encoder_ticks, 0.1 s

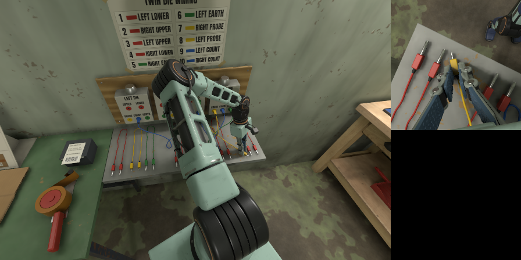R joints 5 71 -55 100 53 50 80, 314 -373 25, -27 -9 -96, -34 94 1, 12. Torso joints 415. Camera -12 96 750, 58 -34 -74, -50 -87 0
2103,2853,1419,3182,2647,2615,2954,12,415

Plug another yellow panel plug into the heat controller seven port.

2101,2845,1414,3186,2641,2620,2954,0,415
